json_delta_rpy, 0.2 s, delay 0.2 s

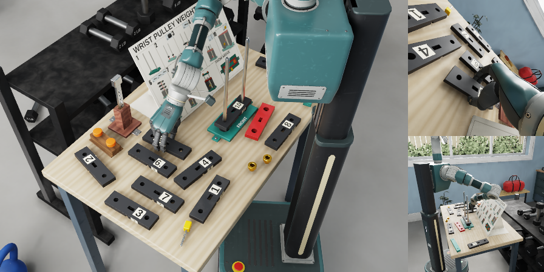R 380 -49 16, 11 2 -99, 47 88 7, 40, tips 15 20 124, 23 75 125, 7 75 125, -10 40 60, -21 39 54. Base. Camera 213 890 1108, 4 -66 -75, -100 -5 0

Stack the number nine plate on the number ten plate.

{"arm": {"position": {"x": 0.3, "y": 0.0, "z": 14.4}, "grip": 0.26}}
